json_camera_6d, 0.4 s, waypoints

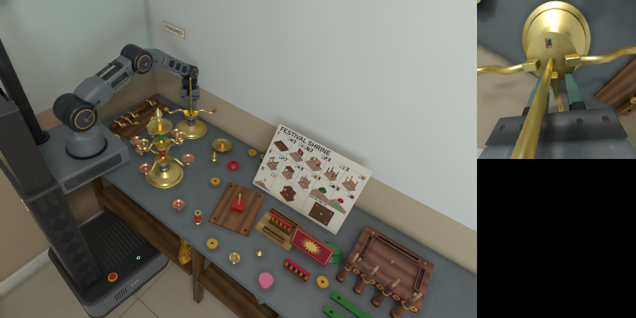R -253 -284 1662, -5 78 62, -99 6 -15, 30. Base. Camera 1879, 9 -71 -70
{"arm": {"position": [-0.253, -0.284, 1.662], "rotation": [0.153, 0.622, -0.768, -0.987, 0.057, -0.150], "gripper": 0.030}, "base": [0.000, 0.000, 0.000]}

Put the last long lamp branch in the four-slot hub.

{"arm": {"position": [-0.265, -0.308, 1.638], "rotation": [0.193, 0.641, -0.742, -0.980, 0.087, -0.180], "gripper": 0.030}, "base": [0.000, 0.000, 0.000]}
